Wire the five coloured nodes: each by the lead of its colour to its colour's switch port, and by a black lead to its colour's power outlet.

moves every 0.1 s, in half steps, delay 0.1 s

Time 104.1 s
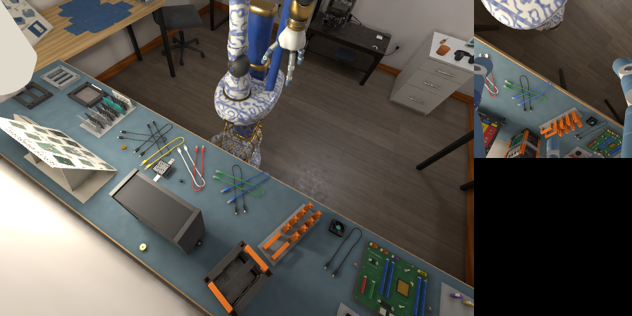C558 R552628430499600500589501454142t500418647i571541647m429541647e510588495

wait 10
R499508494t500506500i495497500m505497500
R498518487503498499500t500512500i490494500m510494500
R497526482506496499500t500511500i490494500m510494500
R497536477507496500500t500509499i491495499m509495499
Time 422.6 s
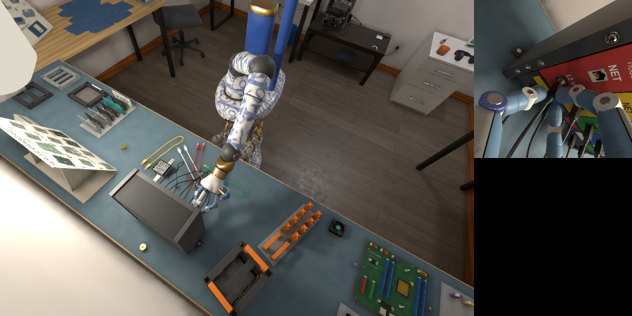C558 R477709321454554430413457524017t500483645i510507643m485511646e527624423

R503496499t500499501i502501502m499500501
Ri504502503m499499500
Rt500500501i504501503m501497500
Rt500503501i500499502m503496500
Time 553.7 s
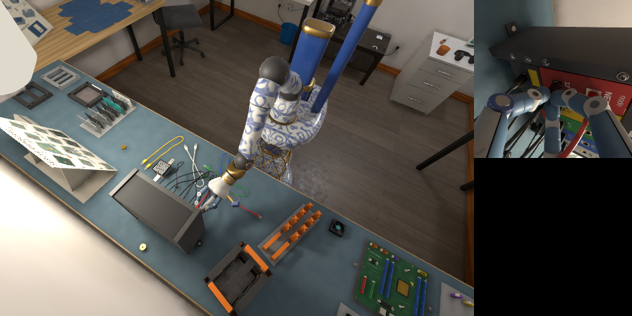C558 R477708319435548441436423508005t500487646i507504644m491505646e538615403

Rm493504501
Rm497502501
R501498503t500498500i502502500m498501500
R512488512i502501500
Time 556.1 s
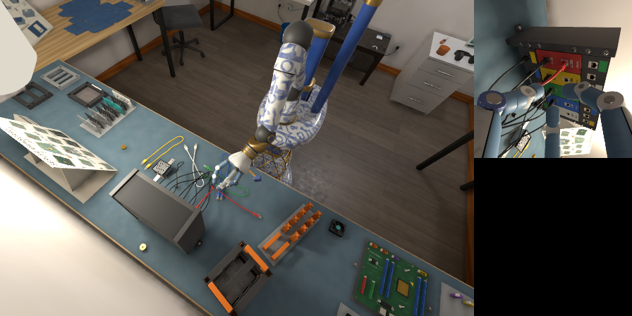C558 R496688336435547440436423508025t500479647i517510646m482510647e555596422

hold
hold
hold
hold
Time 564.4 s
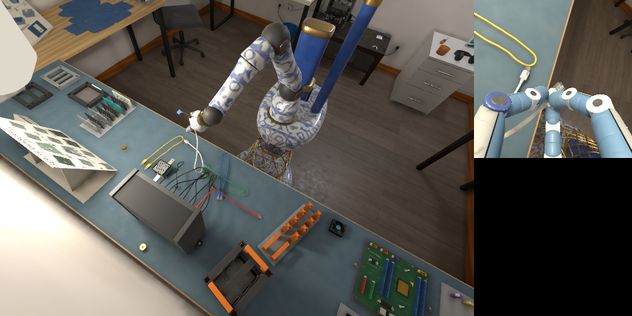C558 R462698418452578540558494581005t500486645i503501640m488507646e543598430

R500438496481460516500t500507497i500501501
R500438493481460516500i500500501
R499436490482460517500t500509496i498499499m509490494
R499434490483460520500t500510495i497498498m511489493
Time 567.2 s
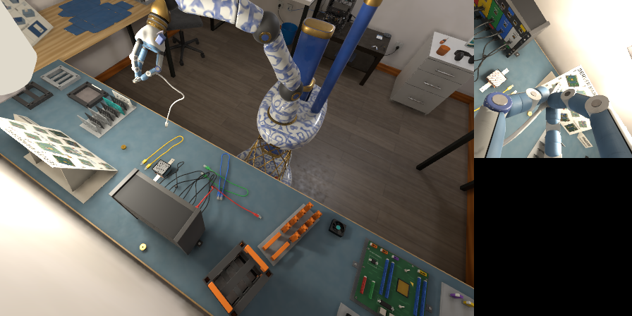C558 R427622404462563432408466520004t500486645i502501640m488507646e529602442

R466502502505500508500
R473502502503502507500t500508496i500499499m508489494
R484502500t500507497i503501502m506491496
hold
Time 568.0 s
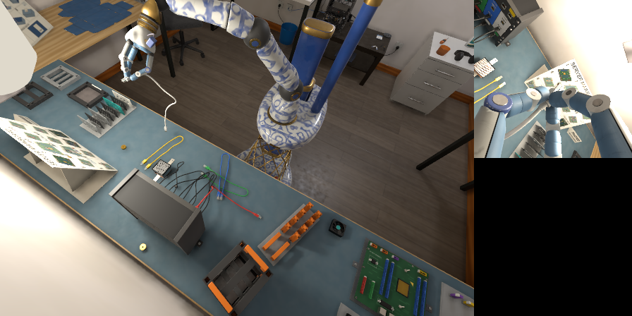C558 R421623404459563434410461519006t500486645i504501641m487507646e524606442

hold
Rt500505498i501501501m505493496
Rt500506497i500501500m506492495
Ri499500499m508492495
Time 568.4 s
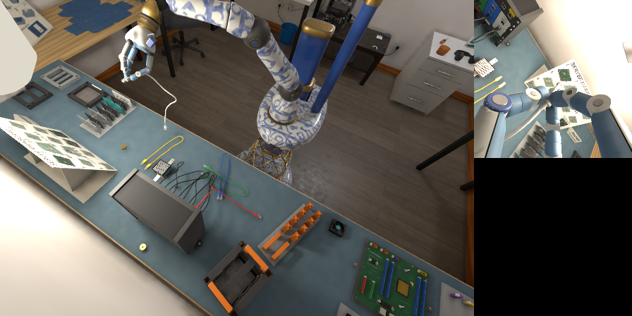C558 R421623404459563434410461519006t500486646i504502641m487507646e524605442

Rt500507497
hold
Rt500505498i502502502m505493497
Rt500504498i504502503m503494498
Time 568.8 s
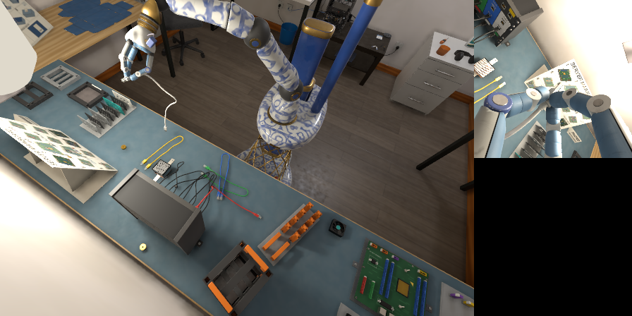C558 R421623404459563434410461519006t500486646i503502641m488508646e524605442

hold
Rt500505498i502501501m505493496
Rt500506497i499500500m507492495
Ri499499499m508491495
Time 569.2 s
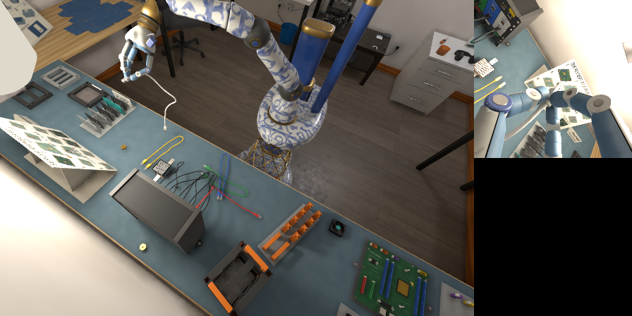C558 R421623404459563434410461519006t500486646i504502641m487507646e524605442

hold
Rt500507497i499499500m508491495
hold
hold
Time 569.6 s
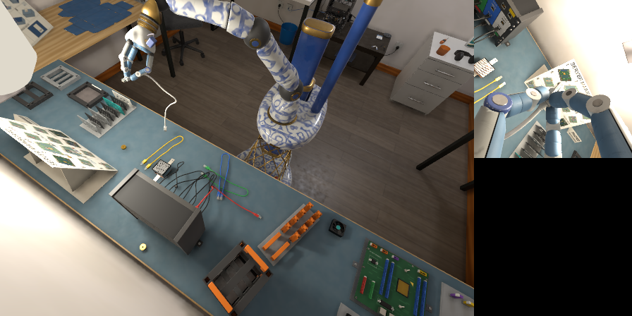C558 R421623404459563434410461519005t500486646i503502641m488507646e524605442

hold
hold
hold
R489508498504500498500
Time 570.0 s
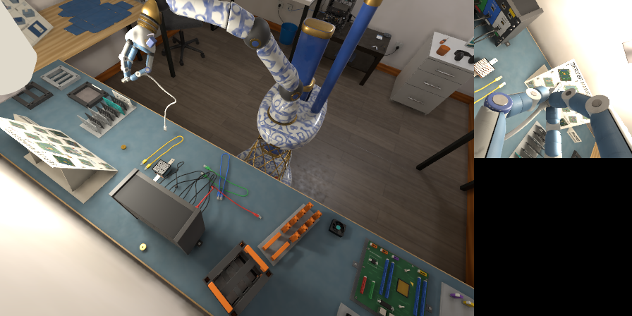C558 R421623404459563434410461519005t500486646i503502641m488507646e524605442

R480518495508500495500
R467534489510500492500
R461546488511500493500
R465556488510502495500
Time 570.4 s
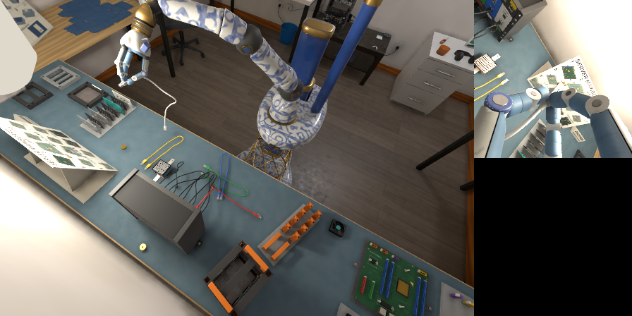C558 R415629402462569439408464516005t500486646i503502641m488507646e514614441

R474562489508502495500i499499499m507491496
R485568491
R489574495501500498500
R497568498501500498500t500508496i498499498m508490494
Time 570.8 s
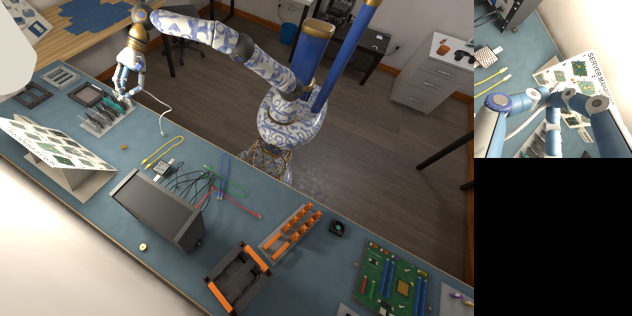C558 R411644401464572441407466516005t500486646i503501641m488507647e512617439

R503562495t500509496i497498498m510489493
R505552489t500510495i496497497m511488492
R508544479t500511495i496497497m512488492
R513540463t500509495i499499499m509489493
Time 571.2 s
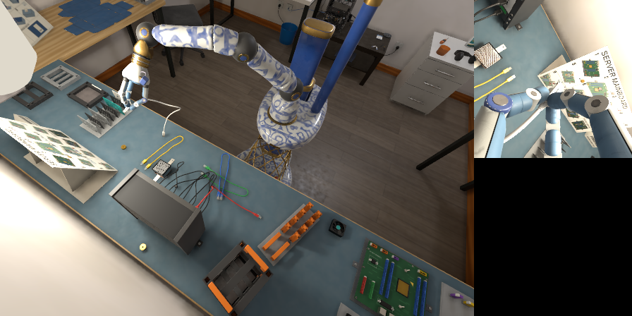C558 R411656398464572441407466516004t500486646i501500639m488507646e515615436

R519540446t500508496i501501501m507491495
R530540427
R541542415i502501502m507490495
R552546412i501501501
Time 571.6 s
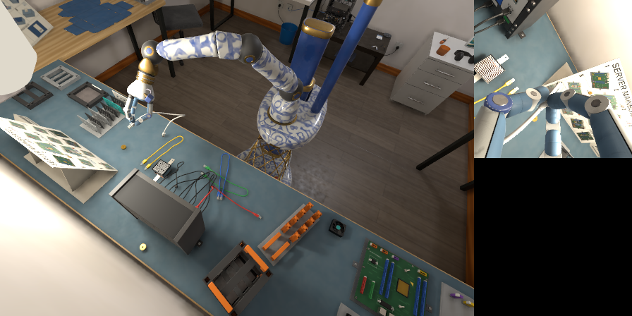C558 R417665384464572441407466516004t500486646i502501640m488507647e520613429

R557550418t500509496i499500500m508489494
R564558422503502499500t500510495i497498498m510488492
R569562425t500511495i496497497m512487492
R562562433
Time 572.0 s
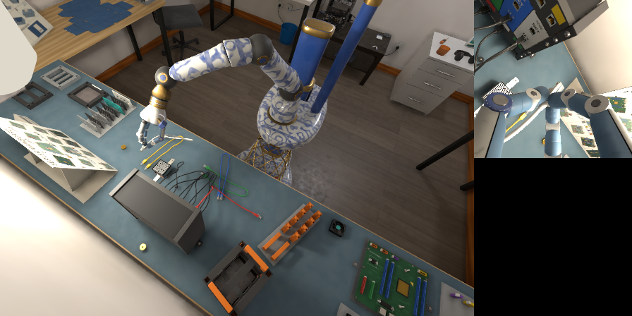C558 R430677367463573442407466516004t500486646i502500640m488507646e528609423

R548558440t500510495i499500499m509489493
R532554447t500508496i502502501m507490494
R520548451
R507540458i502501502
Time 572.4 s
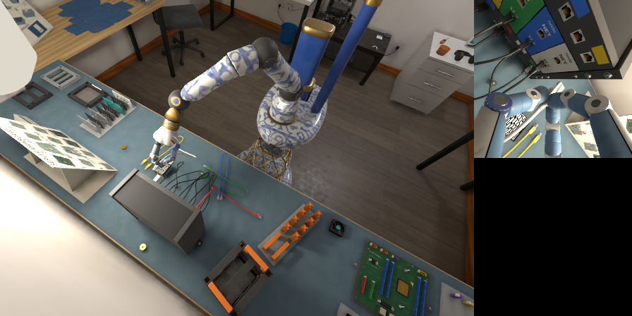C558 R437688355463573442407466516005t500486646i502501640m488507646e529610418

R498534461t500507497i503502503m506493496
R494526471t500505498i504502503m505494497
R494518480i502502502
R495508490t500506497i500501500m507491495
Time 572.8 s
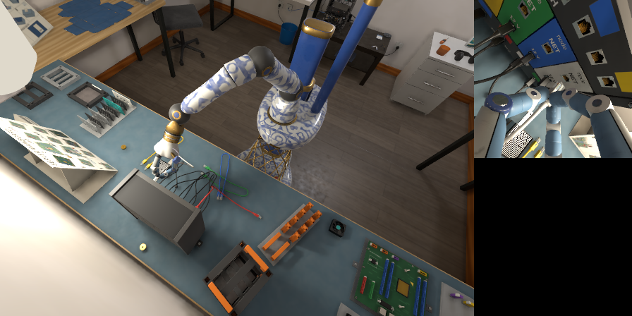C558 R437694348464573442407466516006t500486646i504502642m488508647e527615414

Rt500508496i498499499m508490494
hold
Ri499499499
hold
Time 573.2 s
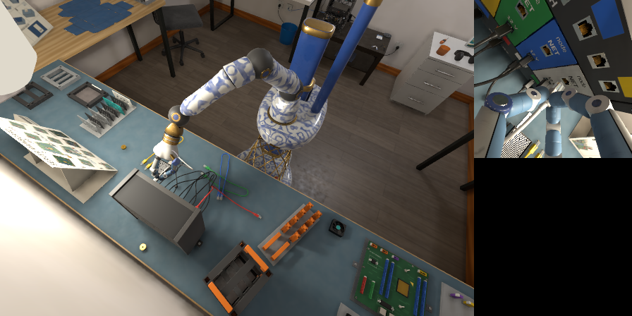C558 R436694348464573442407466516005t500486646i503502641m488507646e526615414

hold
hold
R494500494502502501500
R490500489
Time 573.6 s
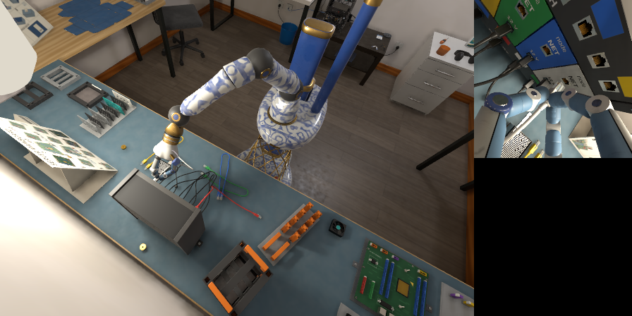C558 R436694348463573443407466516005t500486646i503501641m488507646e526615413

R494502491503502499500
R498500496
hold
hold
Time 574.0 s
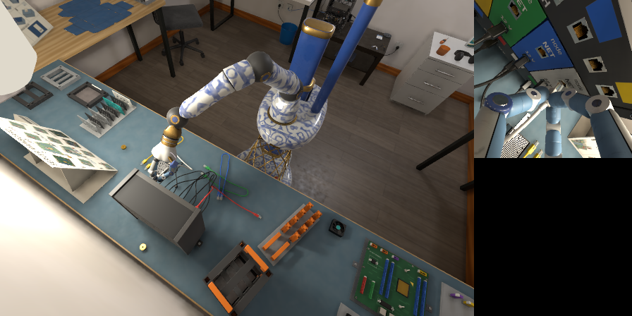C558 R435695346463574444407466517005t500486646i503501641m488507646e526617412

hold
R499500502
hold
R497500501
R497500498
R498500496
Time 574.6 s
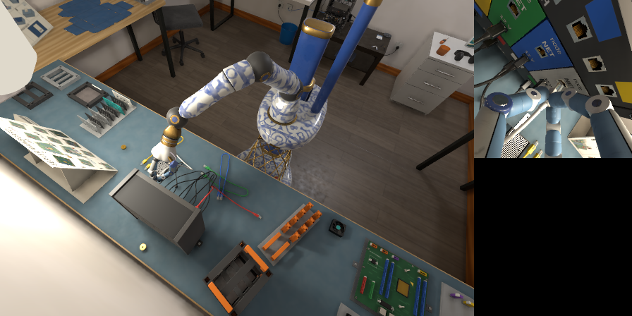C558 R434695346463574444407466517005t500486646i503501641m488507646e526617412

R499500494
Rt500509496i500499500m508490494
Rt500510495i498499499m510489493
Rt500511495i496498498m512489492
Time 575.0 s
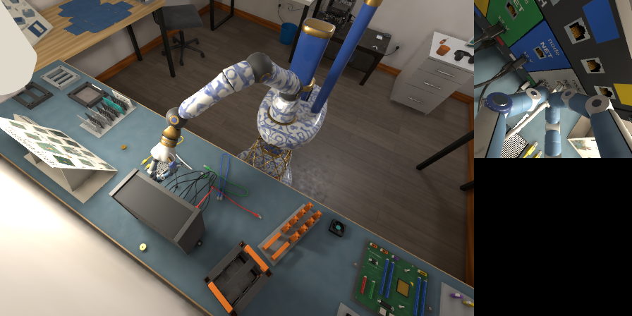C558 R434695346463574444407466517005t500486646i503501640m488507646e526617411

Rm512488492
hold
R500500500t500512494
hold
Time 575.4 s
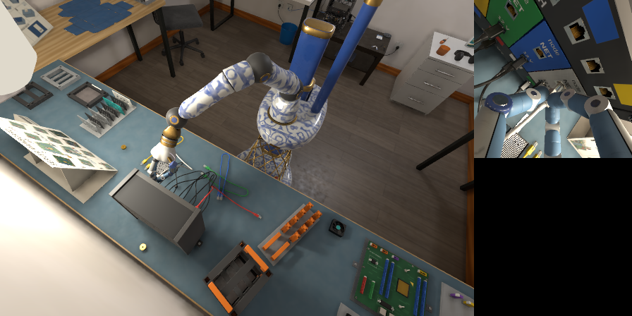C558 R434695346463574444407466517004t500486646i502501640m488506646e526617411

R501500498
Rt500508496i502501501m508492495
R501500498
hold
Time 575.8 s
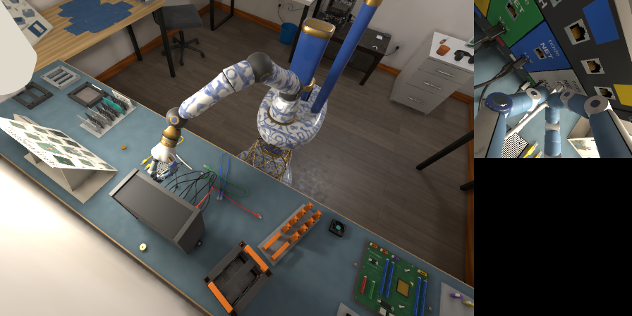C558 R434695346463574444407466517004t500486646i502501640m487506646e526617411

hold
R502500501t500505498i504502503m505495497
R502500504
R501500506i502502502m505493497
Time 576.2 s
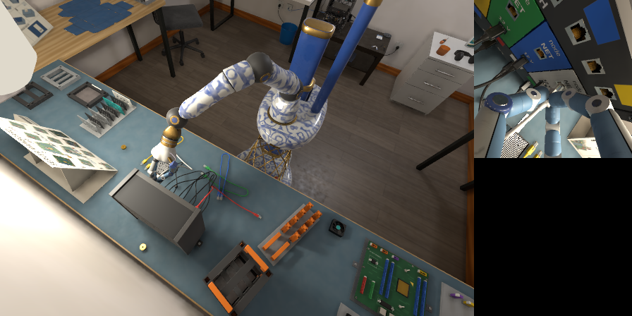C558 R435695346463574444407466517006t500486646i504502641m488508646e526617412

Rt500507497i500501500m506492496
Rt500508496i498500499m508491494
hold
Rt500508496i498499499m509490494
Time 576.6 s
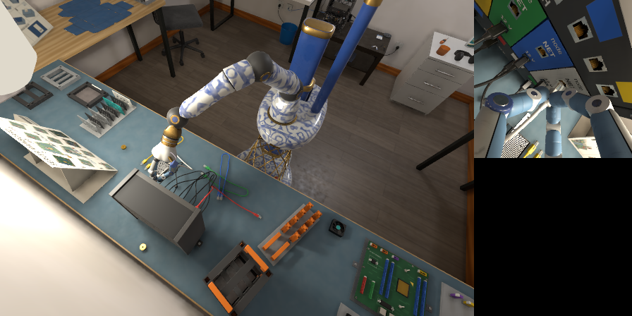C558 R435695347463574444407466517005t500487646i503502641m488508646e526617412

hold
hold
R499498497
R500498496
hold
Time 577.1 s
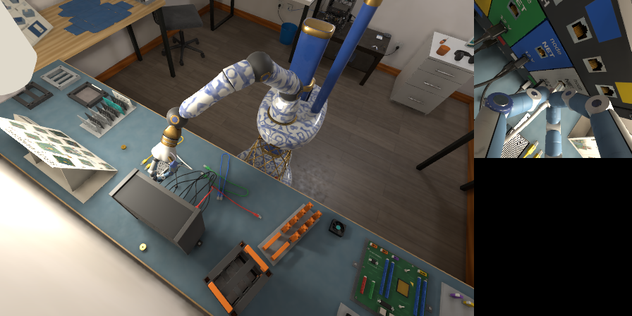C558 R435695346463574444407466516005t500487646i503502641m488508646e526617412

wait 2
R498500499
hold
R497500498
R498500496
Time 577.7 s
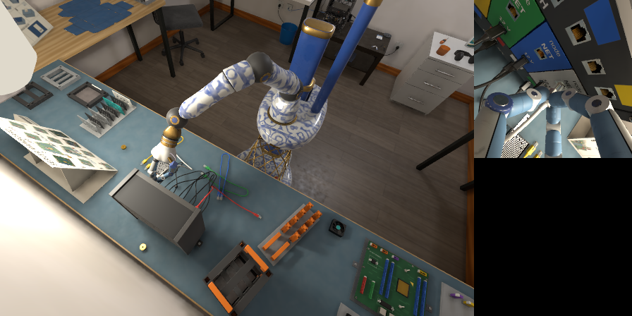C558 R434695346463574444407466517005t500487646i503502641m488508646e526617411

hold
hold
hold
R498500499497500501500
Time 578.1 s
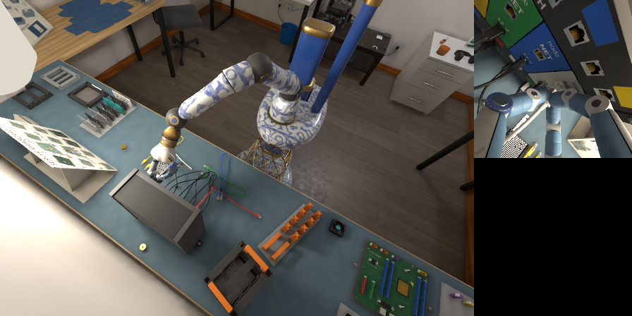C558 R434695345463574444407466517005t500487646i503502641m488507646e526617411

R498500496496500502500i498499499m508490495
R498500496495500504500
R498500496495500504500t500510496i497498498m510489494
R496500495493500503500t500511495i496497497m512489493
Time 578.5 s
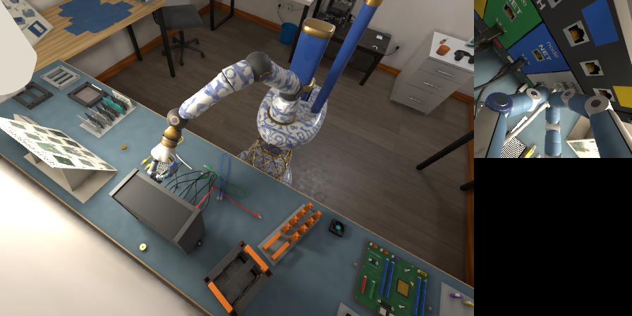C558 R434695345461571442408465518005t500486646i502501641m487507647e525617413

R496500495493500503500t500512494i495496496m513488491
Ri496497497m513488492
Ri497498498
hold
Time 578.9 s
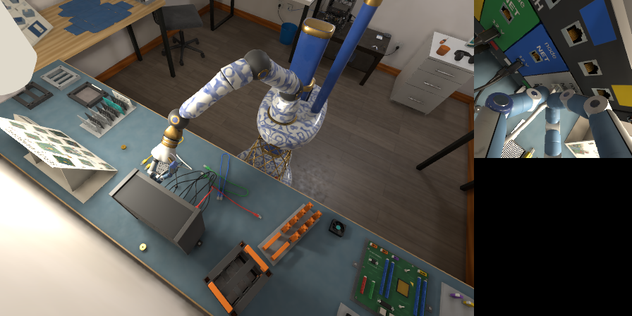C558 R434695345460569440409464519003t500486646i501500640m488507647e524617414

hold
R498500496499500502500t500511495i498498499m512488492
R496500495498500503500
R496500495496500502500
Ri500499500m511489493
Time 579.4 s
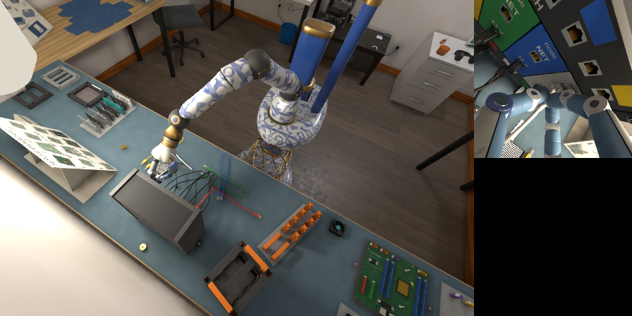C558 R433695345460568439409463519003t500486646i501500640m488506647e524617415

R497500493497500501500t500511495i501500500m510490493
Rt500510495i501500501
Ri502501501m510490494
R498500496i499500500
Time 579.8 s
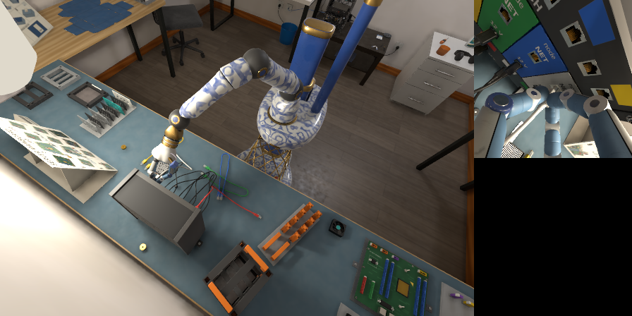C558 R434695344459567438409463519004t500486646i501500641m487506647e524617415

Rm511490493
Rt500508496m508492495
R498500499t500503499i500500499m503497499
R500500500t500499500i501500500m499500500
R501500503t500499500i502501501m499500500
R502502504499500502500t500498500i503502501m499501500
R504506509492498505500t500498500i503502501m498501500e492494521
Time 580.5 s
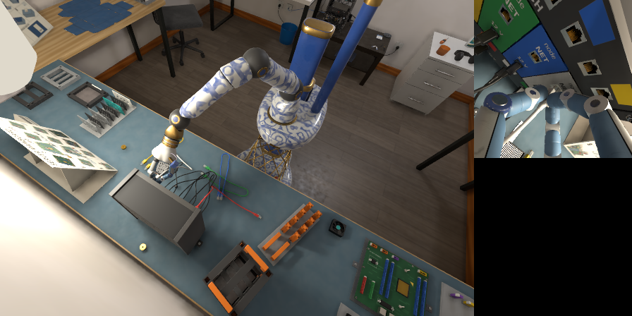C558 R434695345459567438409463519007t500484647i502501641m486508647e524616416

R506510513485496509500t500496499i504502500m496502499e481492542
R507512516481496512500t500498500i504502501
R506512513481496512500t500499500i505502501
R505508508489498507500i503502501m499500500
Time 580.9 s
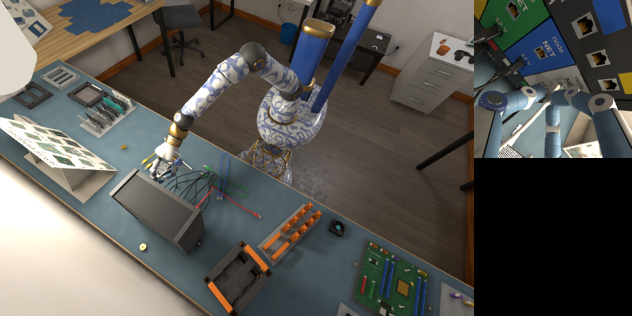C558 R435696347456557430411459522016t500481646i508503642m483509646e519615425

R501504503i502501500
hold
Rt500503500i504504504m502500500
Rt500505500i503503504m504499500
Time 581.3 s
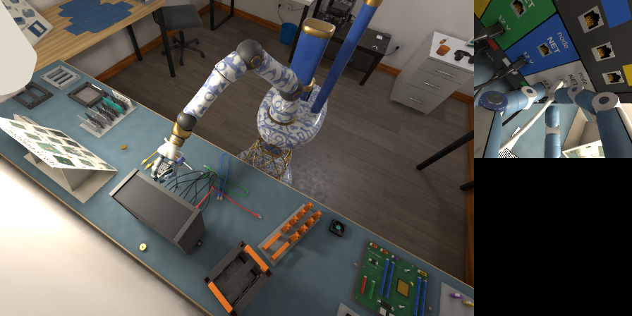C558 R435697347456554428412458523018t500481646i510505642m482509646e519615426

Rt500505500i501501503m504498500
Rt500505500i498499501m504498500
Rt500505500i497498500m504498500
Rt500503500i496498500m504498500
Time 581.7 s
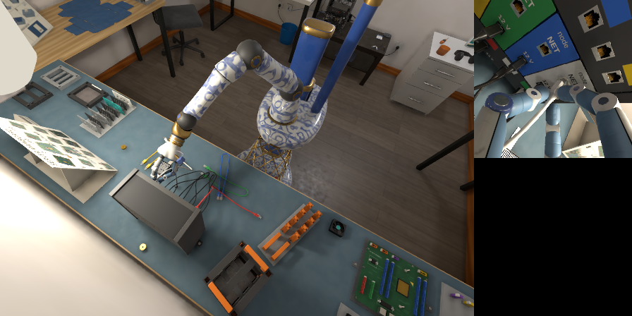C558 R435697347456554428412458523013t500487647i512507647m487508646e519615426

Rt500499500i501500500m504498500
Ri501500500m504498500
Rm504497500
Rm502498500
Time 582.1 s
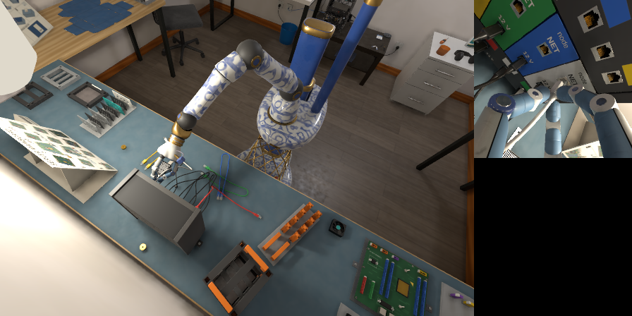C558 R435697347456554428412458523010t500487647i512507647m490506647e519615426

Rt500507497i491495496m508496495
Rt500514493i484491490m515492489
Rt500519490i478488485m521488484
Rt500512494i485491491m514491491
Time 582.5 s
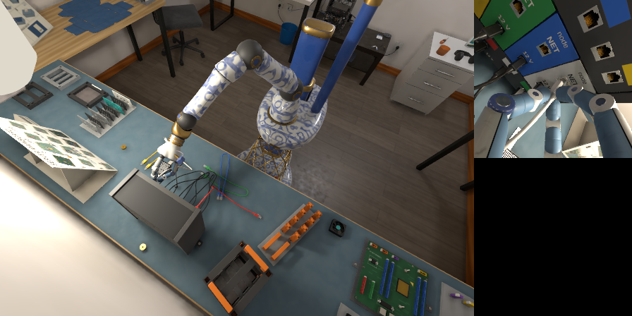C558 R435697347456553428412458523006t500489646i510506646m493505646e519615426

Rt500513493i484490489m516490489
Rt500514492i482489488m518489487
Rt500516491i480488486m520487485
hold
R500502500
R501498498
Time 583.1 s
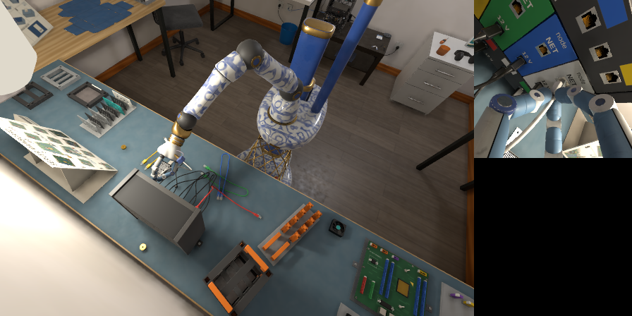C558 R435696347455553428412457523004t500490646i509506645m493505646e519615426

R499496497
R497496493
R496500491
R496502488
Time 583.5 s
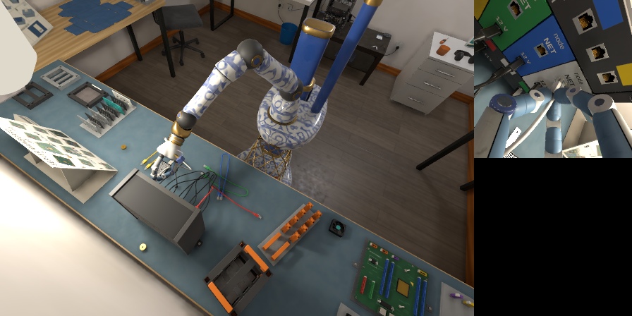C558 R435696347455553428412458523003t500490646i508505645m492505646e519615426

R494502487
R493502484
R493504481
R491504480
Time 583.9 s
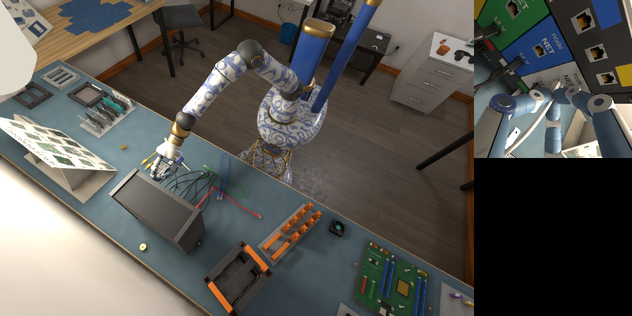C558 R434696347456554428412458523003t500489646i508504644m492504646e518616425

R493504481
hold
hold
hold
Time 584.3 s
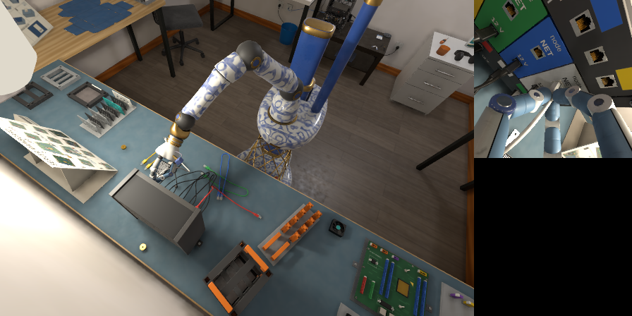C558 R434696346456554428412458523003t500489646i507504644m492504646e518616425

R500502493
R503500499
R504500505
R506500509
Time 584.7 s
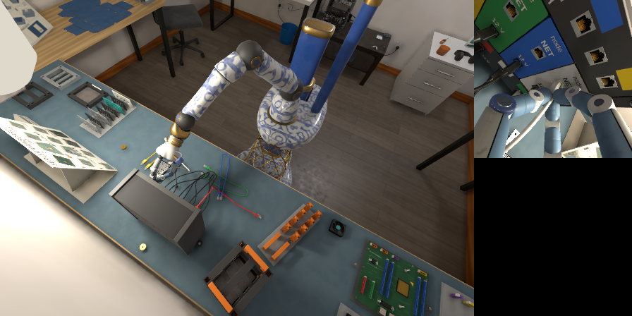C558 R434696346456553428412458523003t500489646i507504644m492504646e519615425

Rt500515492i485491490m519490487
Rt500516491i483490488m521488485
hold
Ri483489488
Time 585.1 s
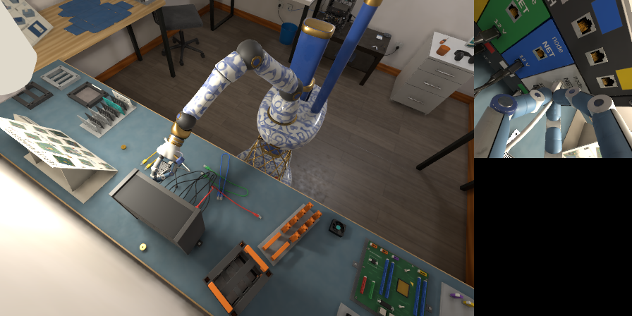C558 R435696346456553428412458523003t500490646i507505644m492505647e519615425

hold
R503500507t500514492i485491490m518489486
R504500509t500504496i495496496m508495493
R508496514t500493500i507503501m495502499
R512488522t500490501i511505502m490504500
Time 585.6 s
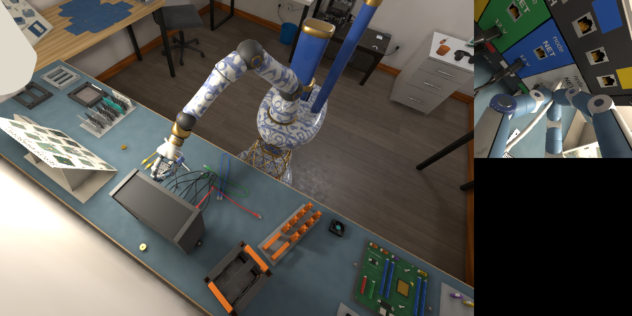C558 R435696347456553428412458523005t500488645i508504644m492506645e519615426

R518476532t500489501i511506503m488505501
R525466543t500494501m492504502
R531454552t500499500i502502501m497502501
R536444557
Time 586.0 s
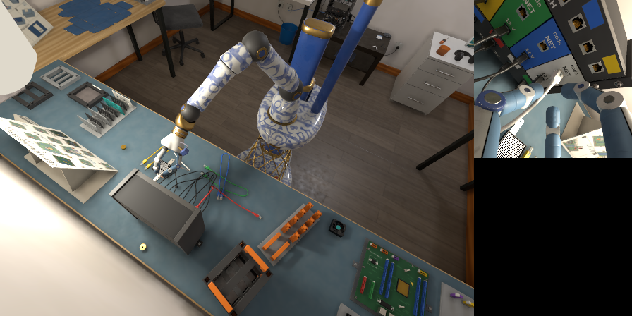C558 R440689356455553428412457523027t500479647i518510647m481511647e526607431

R531444552m501500500
R524448541
R518456528
R510468518
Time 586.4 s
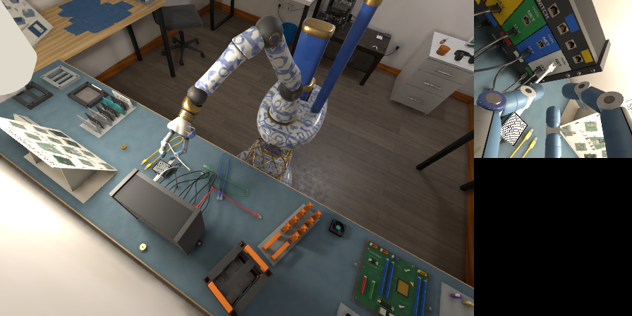C558 R446678365455553428412458523026t500479647i518511647m482511647e535599437

R505480510
hold
hold
hold
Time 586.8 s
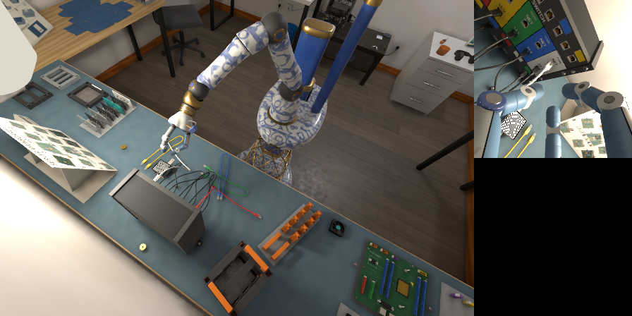C558 R447676366456554428412458523026t500479647i518511647m482511647e537598438

B500504500
B501514500
B503528500
B504539501
B504546501
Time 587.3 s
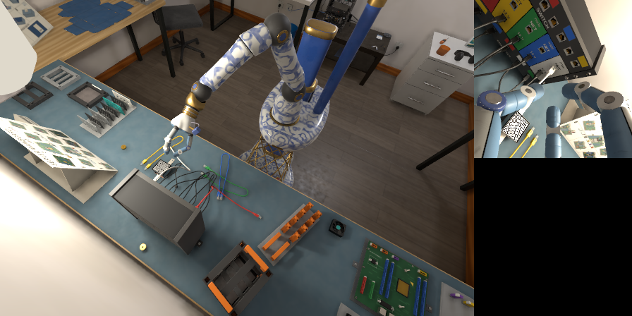C558 R453676362456554428412458523026t500479647i518511647m482511647e545598432

B504547501
B503541500
B502530500
B501516500
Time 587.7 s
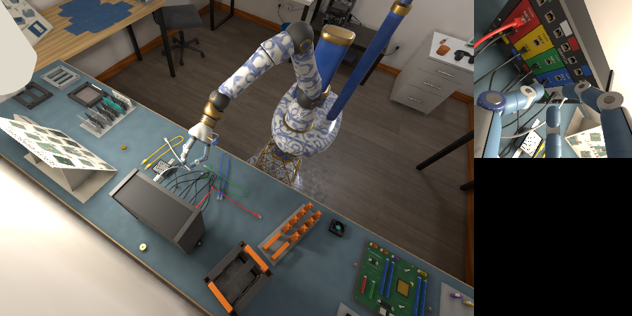C558 R469676352456554428412458522026t500479647i518511647m482511647e560598423

hold
hold
hold
hold
